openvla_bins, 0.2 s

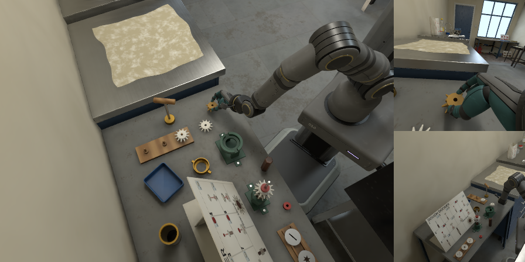R 66 -104 1010, -59 39 71, -3 -88 47, 17, tips 13 21 105, 13 63 106, 5 38 54. Camera 888, -5 -47 -88

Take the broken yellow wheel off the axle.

128 132 137 128 128 128 5 128 126 128 128 130 129 128 128 128
